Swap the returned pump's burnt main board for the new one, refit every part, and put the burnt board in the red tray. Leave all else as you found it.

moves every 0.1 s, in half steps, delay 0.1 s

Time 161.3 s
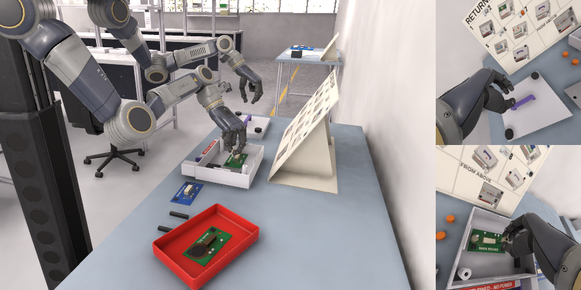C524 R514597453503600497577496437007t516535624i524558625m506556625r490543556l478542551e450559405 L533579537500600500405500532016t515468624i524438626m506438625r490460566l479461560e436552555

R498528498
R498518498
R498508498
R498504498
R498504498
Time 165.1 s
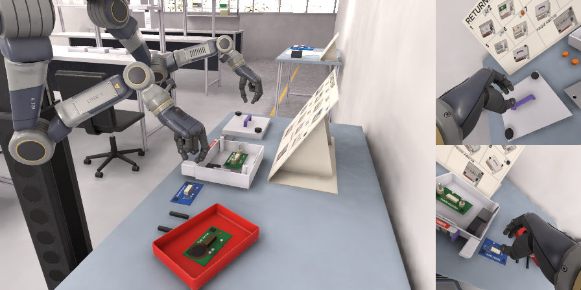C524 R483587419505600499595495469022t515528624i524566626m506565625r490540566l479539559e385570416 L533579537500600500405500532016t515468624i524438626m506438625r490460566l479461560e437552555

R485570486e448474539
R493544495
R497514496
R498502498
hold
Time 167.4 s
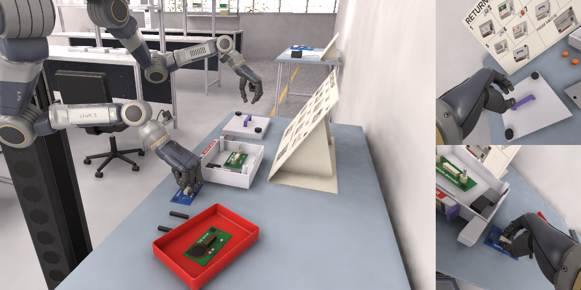C524 R481607418505600498595495469008t515535624i524557625m506558625r490540563l479539557e376565423 L533579537500600500405500532016t515468624i524438626m506438625r490460566l479461560e437552555

hold
R500500498r500500497
Rr500500497l500500498
hold
Rr500501498l500500498
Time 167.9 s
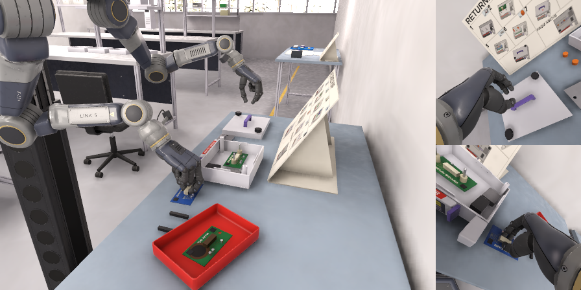C524 R481607418505600498595495469008t515535624i524557625m506558625r491540559l479540554e376565423 L533579537500600500405500532016t515468624i524438626m506438625r490460566l479461560e437552555

hold
hold
R498456498r499501499l500501499
R500412500
R508394509
R516406520502500500500t502511497r500501499l500501499
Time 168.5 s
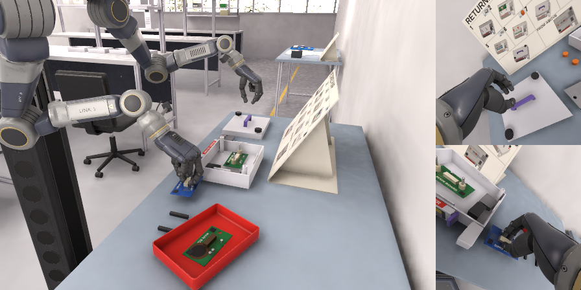C524 R482595418505600498595495469008t515535624i524557625m506558625r490541557l479541552e381568419 L533579537500600500405500532016t515468624i524438626m506438625r490460566l479461560e437552555

R526442532
R534480543
R538498546
R544500553500502500500e652490393
R553498564
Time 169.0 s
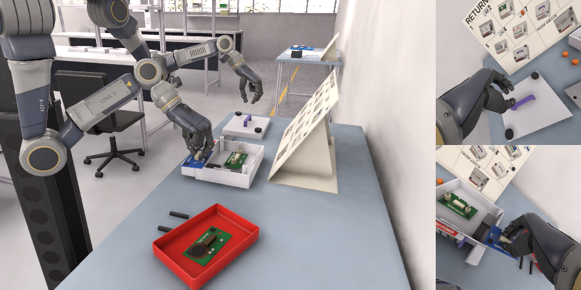C524 R491585429505600498595495469008t515535624i524557625m506558625r490542556l478542551e413572393 L533579537500600500405500532016t515468624i524438626m506438625r490460566l479461560e437552555

R561496575
R564496580500502500500
R565496584
R565496584
R557510571502500500500
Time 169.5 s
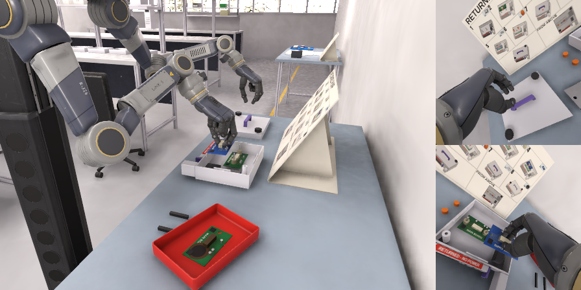C524 R508585450504600497594495467008t515535624i524557625m506558625r490542556l478542551e446561397 L533579537500600500405500532016t515468624i524438626m506438625r490460566l479461560e436552555

R543534551
R525542530
R510526512502500498500
R502508502e504496497
R499502496502500500500
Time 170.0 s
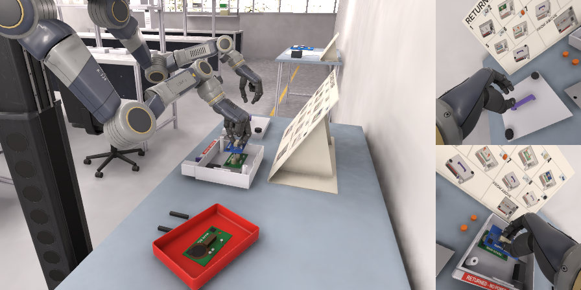C524 R517591461505600498594495467008t515535624i524557625m506558625r490542556l478542551e451557403 L533579537500600500405500532016t515468624i524438626m506438625r490460566l479461560e436552555

hold
hold
hold
hold
R496506499500504498500
R496512499500506498500
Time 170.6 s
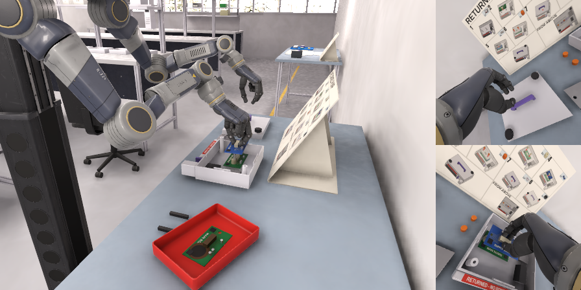C524 R517592461505600498594495466008t515535624i524557625m506558625r490542556l478542551e451558403 L533579537500600500405500532016t515468624i524438626m506438625r490460566l479461560e436552555

R498516498500504500500
R498516498
R498522498
R498526498
R498518498
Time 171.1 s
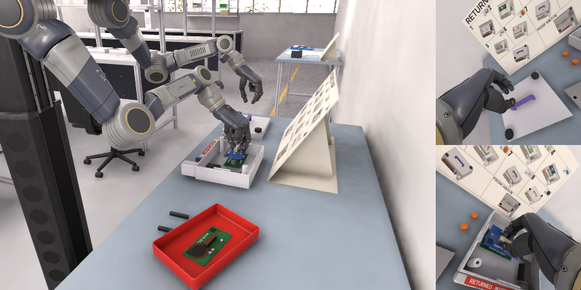C524 R517597461505600498593495464008t515535624i524557625m506558625r490542556l478542551e450559403 L533579537500600500405500532016t515468624i524438626m506438625r490460566l479461560e436552555

R498506498
R498502498
R498504498
hold
hold
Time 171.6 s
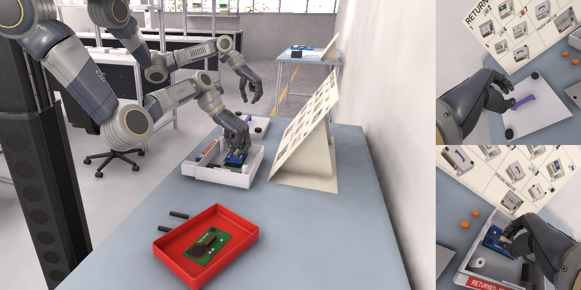C524 R517600461505600498593495464008t515535624i524557625m506558625r490542556l478542551e449559403 L533579537500600500405500532016t515468624i524438626m506438625r490460566l479461560e436552555

hold
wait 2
R498500498t501506498i499497499m500498499 Lt500508500i500492500m500491500
Rt500501500i500499500m500499500 Lt500517500i500484500m500483500
Rt500498500i500502500m500502500 Lt500524500i500476500m500476500
Rt500497500i500503500m500503500
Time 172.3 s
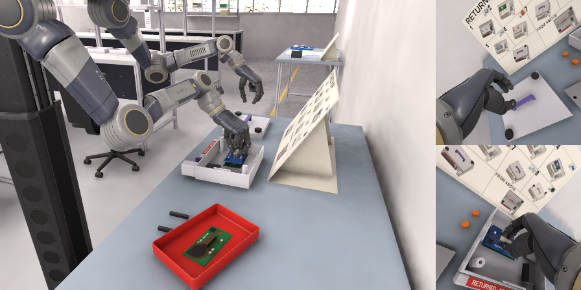C524 R517600461505600498593495464009t515534624i524557625m506558625r490542556l478542551e449559403 L533579537500600500405500532037t515479625i524427626m506427625r490460566l479461560e436552555

hold
hold
Rt500498500
Rt500498500i500502500
Rt500497500i501502500
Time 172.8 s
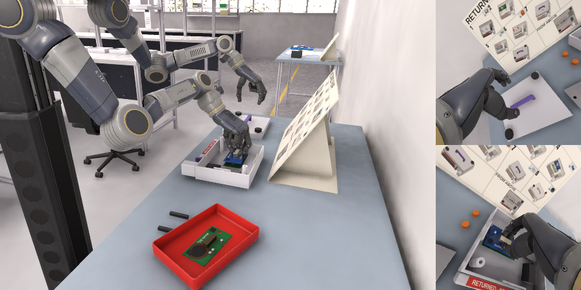C524 R517600461505600498593495464014t515532624i524559625m506561625r490542556l478542551e449559403 L533579537500600500405500532066t515494624i524413626m506413625r490460566l479461560e436552555

hold
Rt500498501i501502501
hold
R498488498i500503501
R498470498
R500440498t500501500i500502500r500499501l500499501 L487504482
R497412496m500501500r500497503 L466516453e475522486
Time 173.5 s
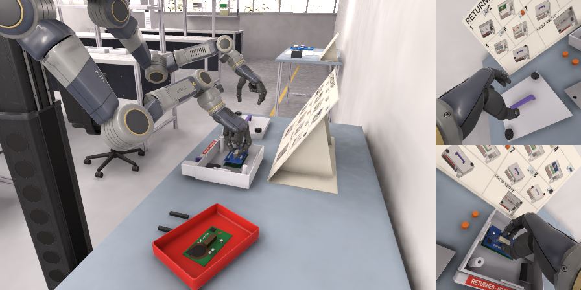C524 R517595461505600498593495464017t514530625i525562626m506561625r490542556l478542551e450558404 L533579537500600500405500532066t515494624i524413626m506413625r490460566l479461560e436553554

R492406479i499500500r500499506l501498505 L450524431
R485422448r500499505l501499504e509492470 L445526428
R478452420500500502500 L445526426
R473480403r500500502l500499505 L447526426
R472496395500498502500r500500502 L447526428
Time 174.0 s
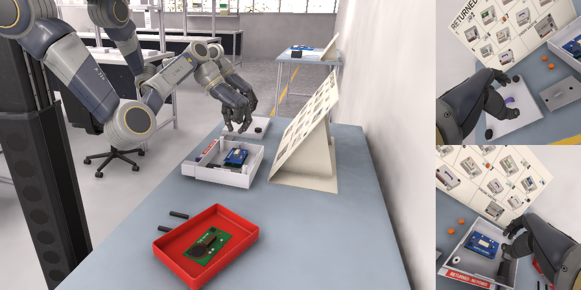C524 R514577449504600499593495464016t515531624i524562626m506562625r490540562l479540555e448559394 L520586519500600500405500532066t515494624i524413626m506413625r490460566l479461560e424563544

R470500396500498502500r500500502 L447526428
R470500396500498502500r500500502e429528453 L450532433e456528443
R472500395r500500502e429524461 L453540441
R472500395500500502500e425524476 L468532457
R472500395501500504500e423522491 L484514478
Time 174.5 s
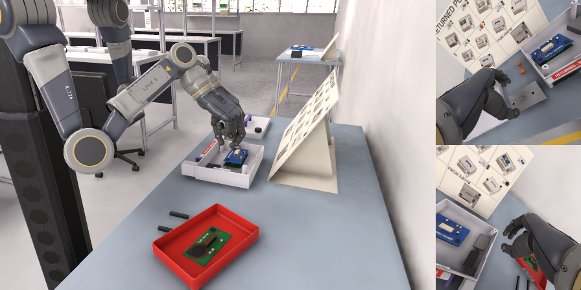C524 R506577420503600500594497466016t515531624i524562626m506562625r490540565l478539560e427567383 L508595501500600499405500532066t515494624i524413626m506413625r490460566l479461560e412571527

R472500397e427518502
R472500397498498502500e435516509
R470500398e443512514
R470500398500498502500
R476500421
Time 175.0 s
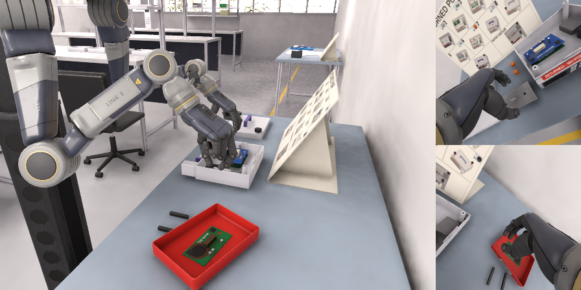C524 R499577392501600500594499467016t515531624i524562626m506562625r490540566l478539560e410571386 L507596500500600500405500532066t515494624i524413626m506413625r490460566l479461560e412571526

R487500462
hold
L498500502500498500500
L498500500
R498498500
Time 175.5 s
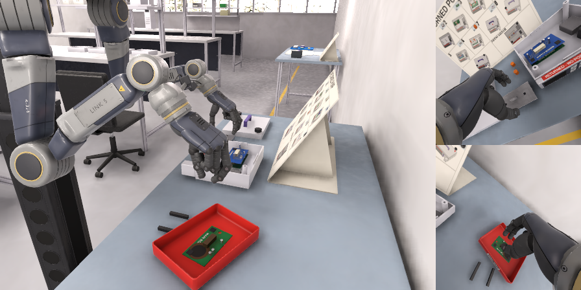C524 R497577384500600500594500467016t515531624i524562626m506562625r490540566l478539560e409572387 L507597500500600500405500531066t515494624i524413626m506413625r490460566l479461560e412571526

hold
L498506500
L498522502
L499534504502500498500
L498540502
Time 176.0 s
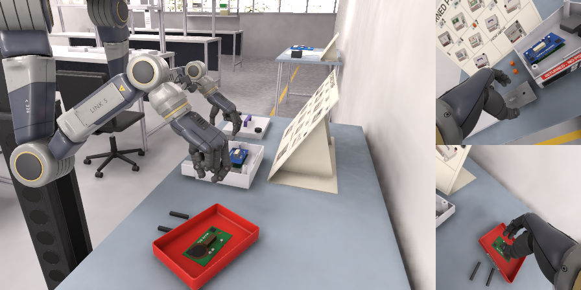C524 R497577384500600500594500467016t515531624i524562626m506562625r490540566l478539560e409571387 L507600500500600500405500531066t515494624i524413626m506413625r490460566l479461560e410572522

L498534498500500500500t500491500i500508500m500508500
L498524500t500497500i499500500m500501500
L498512500t500493500i500502500m500503500r500500499l500499498
Lt500496500i500505500m500505500r499500500l500500499
Li500504500m500505500
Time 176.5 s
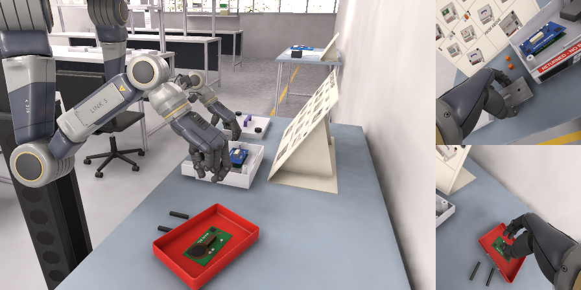C524 R497577384500600500594500467016t515531624i524562626m506562625r490540566l478539560e409571387 L507607500500600500405500531058t515488624i524415626m506416625r490460566l479461559e408573517

Lt500501500i500504500m500501500r500500501l500500501
Lt500497500i500500499m500501500
Lt501492499i500502499m500503499r500500499l501500499
Lt501487499i500504500m500506499r500500497l501500497
hold
Lt500488499i499506500m500507499r500500497l501500497
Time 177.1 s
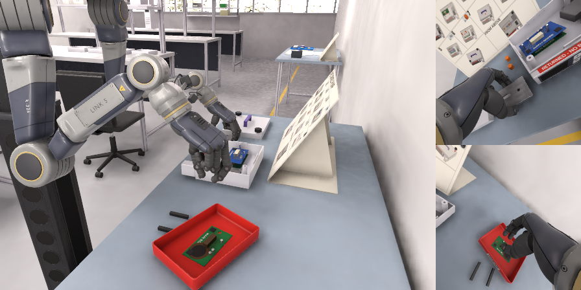C524 R497577384500600500594500467016t515531624i524562626m506562625r490540566l478539560e409571387 L507607500500600500405500531052t515486624i524419625m506419625r490460564l479461558e408573517

Lr500500497l501499497
Li499507499
L496500503r500500497l500500498
Li500506500r500500497l500500498
L496498503
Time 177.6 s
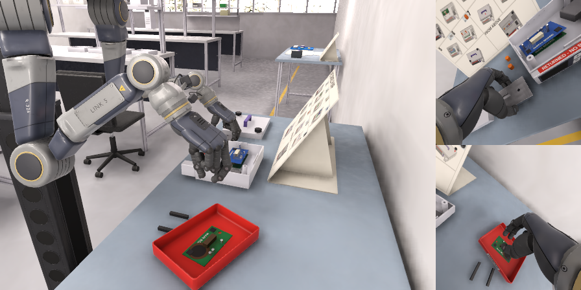C524 R497577384500600500594500467016t515531624i524562626m506562625r490540566l478539560e409571387 L507607500500600500405500531052t515486625i523420625m506419626r490460560l479460554e408573516

Lr500499497l500499498
hold
L498492500
L496456501
L498418498r500499499l500499499
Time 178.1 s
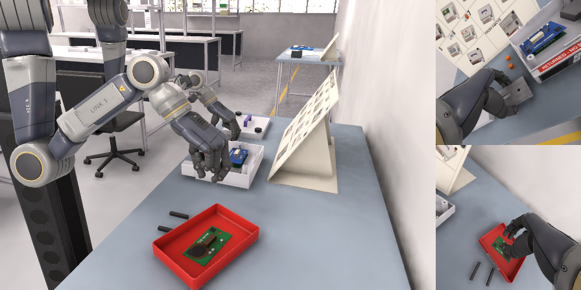C524 R497577384500600500594500467016t515531624i524562626m506562625r490540566l478539560e409571387 L507605501500600500405500531052t515486625i524419626m506419626r490459557l479459552e409573520

L500402490
L504408475
L511440445r499499499e572476553
L518476414500502500500e576478528
L521496399e578480507
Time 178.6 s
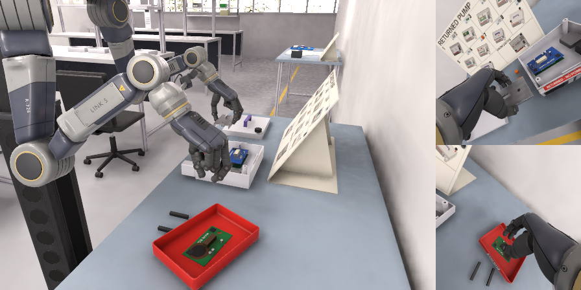C524 R497577384500600500594500467016t515531624i524562626m506562625r490540566l478539560e409571387 L509584492500600500405500531052t515486625i524419626m506419626r490458556l478458551e426567535

L521500397e580480493
L519500399e580478482
L520502403500502498500
L516524424
L508546450
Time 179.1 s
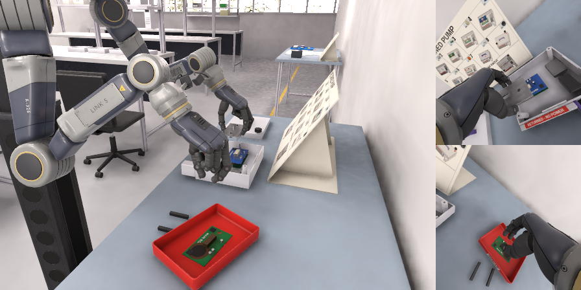C524 R497577384500600500594500467016t515531624i524562626m506562625r490540566l478539560e409571387 L515585465500600501406500533052t515486625i524419626m506419626r490458556l478458551e445562530

L502538475
L498518490
hold
hold
hold
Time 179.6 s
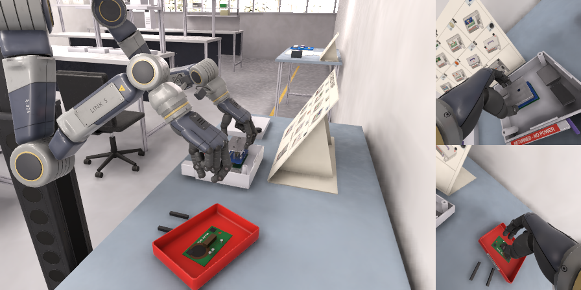C524 R497577384500600500594500467016t515531624i524562626m506562625r490540566l478539560e409571387 L516592460500600501406500533052t515486625i524419626m506419626r490458556l478458551e445563528

hold
hold
L498506500
L498514500
L498520502
L500518502498498500500
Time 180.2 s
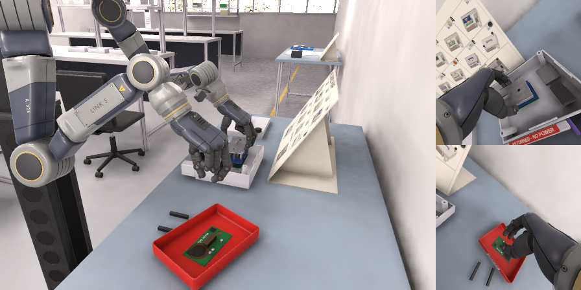C524 R497577384500600500594500467016t515531624i524562626m506562625r490540566l478539560e409571387 L516595460500600501406500533052t515486625i524419626m506419626r490458556l478458551e444564528

L498518500
L498516502
L498512502
L498508500
L498504500
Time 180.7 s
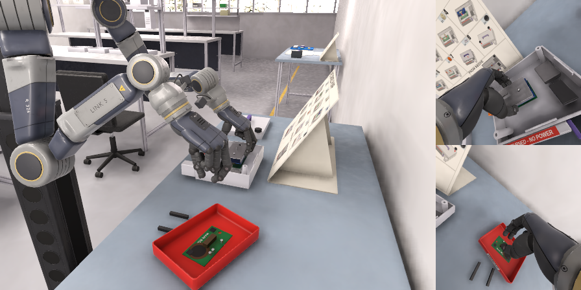C524 R497577384500600500594500467016t515531624i524562626m506562625r490540566l478539560e409571387 L516599460500600500405500532052t515486625i524419626m506419626r490458556l478458551e442565528

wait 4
Lt501494499i500503499m500503499
Lt501500500i500501500m500501500
Lt500502500i500498500m500498500
Lt500502500i500497500m500497500
Lt500503500i500496500m500496500
Lt500506500i500494500m500495500r500501502l500501501
Li500496500r501503503l501503503
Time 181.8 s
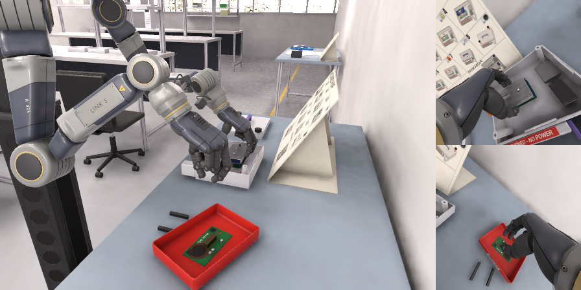C524 R497577384500600500594500467016t515531624i524562626m506562625r490540566l478539560e409571387 L516599460500600500405500532061t515490624i524415626m507415626r490458556l478459551e442565528

Lr500502506l501502505
Lt500501500r500501504
Lr500500503l500500503
L498486500r500500502l500499503
L498462500r500500502
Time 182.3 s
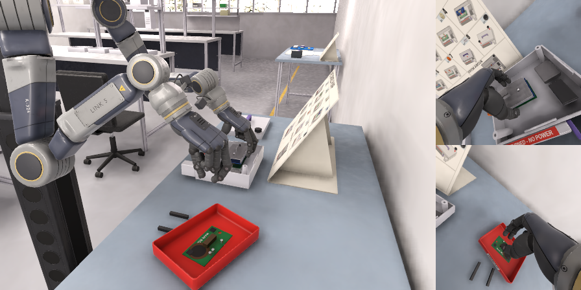C524 R497577384500600500594500467016t515531624i524562626m506562625r490540566l478539560e409571387 L516598460500600500405500532066t515494624i524413626m507413626r490460562l478461556e442565528

L505440507t500492500i500508500m500508500r500500504l500500503e532480511
L516428522t500488500i500511500m500512500e541474517
L531440541i500511500m500512500e532476523
L551470562500500498500t500490500i500512500m500513500e517480526
L562496577500502498500t500490500i500511500m500507500e505484530
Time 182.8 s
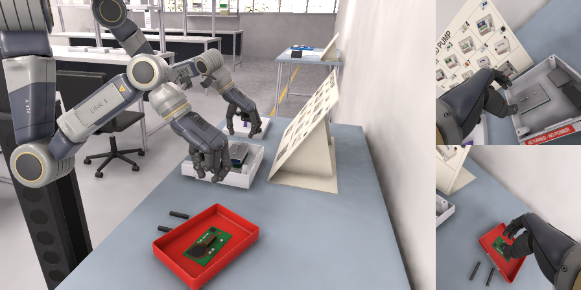C524 R497577384500600500594500467016t515531624i524562626m506562625r490540566l478539560e409571387 L523584468501600500405501532042t515482625i524425626m507426626r490460566l478461559e449559532

L564506578499502496500t500491500i500506500m500506500e503486528
L551528562t500497500i500504500m500504500
L528562536m500501500
L508568513t500496499i499504499m500503499r500500499
L501538504t500497500i500501500m500501500r500499500
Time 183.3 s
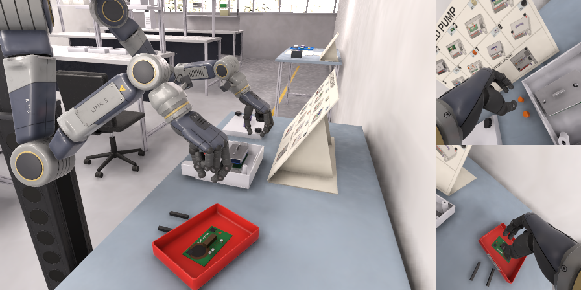C524 R497577384500600500594500467016t515531624i524562626m506562625r490540566l478539560e409571387 L535595481502600499406502533027t515475624i524433626m506433626r490460566l478461559e447559535

L498512500t500496499i499502499m500503499
Lt499500500i500499500m499500500r500500501
L498500500t500501500m500499500
Lm500499500
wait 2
L496514501498500500500
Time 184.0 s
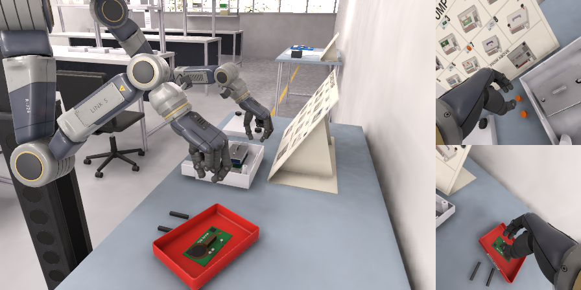C524 R497577384500600500594500467016t515531624i524562626m506562625r490540566l478539560e409571387 L535597481502600500406502533024t515473624i524434625m506434625r490460566l478461559e446560535

L496530501
L496538501
L498538498t500496500i500503500m500504500
L498528500t500495500i500504500
L498516500i500504500m500504500
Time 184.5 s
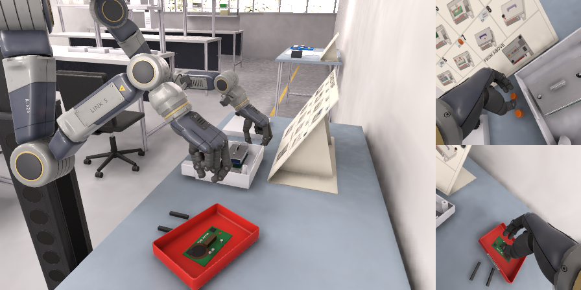C524 R497577384500600500594500467016t515531624i524562626m506562625r490540566l478539560e409571387 L535605481502600499406502533021t515471624i524435625m506435625r490460566l478461559e444562533

Lt500496500i500504500m500504500
Lt500496500i500504500m500504500
Li500504500m500504500
Lt500496500i500504500m500505500
Lt500501500i500505500m500499500
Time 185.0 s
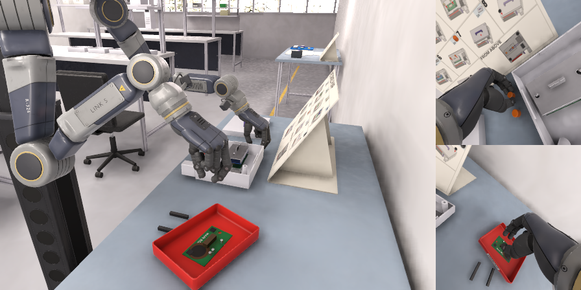C524 R497577384500600500594500467016t515531624i524562626m506562625r490540566l478539560e409571387 L535607481502600499406502533011t515467625i524441625m506440625r490460566l478461559e443562533

Lt500497499i500501500m500501499
Lt501489496i499503498m500504497r500500498l501500499
Lt502482494i499505497m499508497r500500497l501500497
L498492500t501486496i499505498m499506498
L498460500t501488497r500500497e512490510
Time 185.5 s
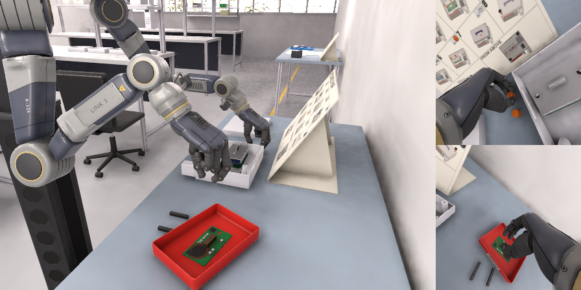C524 R497577384500600500594500467016t515531624i524562626m506562625r490540566l478539560e409571387 L535607481502600499406502533008t516464624i524442625m506441625r490460564l479461558e443562533

L498424500i499506498m500507497r500500497l501500498e521482517
L496408499l501500498e527478516
L490412491500500500500t500488496i498507498r500500497l500500498e528480509
L474438466t501486495m500508497r500500497l500500498e520490497
L455466441t501484494i498508497m500509496l500500498e509502484
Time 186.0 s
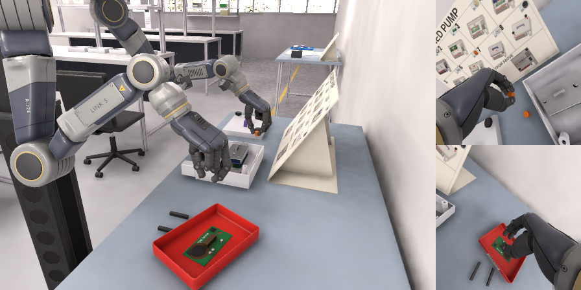C524 R497577384500600500594500467016t515531624i524562626m506562625r490540566l478539560e409571387 L534587480503600499406503533008t515464624i524442625m506441625r490460561l479461555e449558536

L445486428t501483494r500499497l500499498e504508477
L443496427t501484494l500499498
L443500427
L445504428
L456524445r499499499l500499499
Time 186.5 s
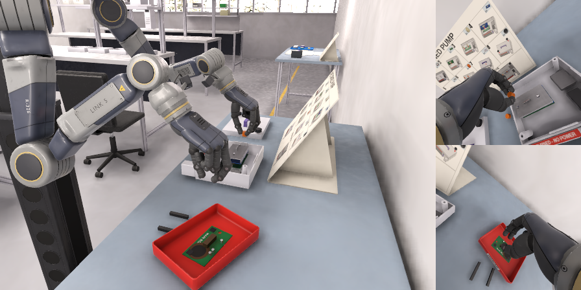C524 R497577384500600500594500467016t515531624i524562626m506562625r490540566l478539560e409572387 L519584460503600499406503533007t516464624i524442625m506441625r490459557l479460552e449561528

L472542464
L485534482
L493516493r500498499
hold
hold
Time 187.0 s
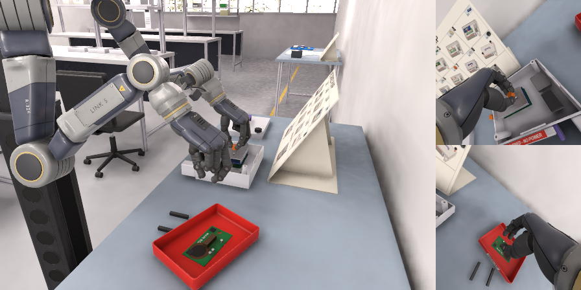C524 R497577384500600500594500467016t515531624i524562626m506562625r490540566l478539560e409572387 L514591453502600499406502533007t516464624i524443625m506441625r490458556l478459551e446563526

hold
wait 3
L496506501
L494514501
L496516503e494502503
L496516503e498500502
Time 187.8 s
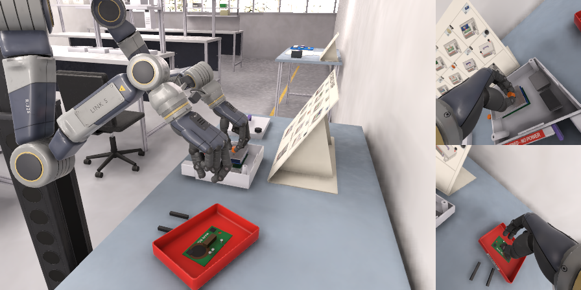C524 R497577384500600500594500467016t515531624i524562626m506562625r490540566l478539560e409572387 L514594453502600499406503533007t516464624i524443625m506441625r490457556l478459551e445564526

L498512500
L498506500
hold
hold
hold
hold
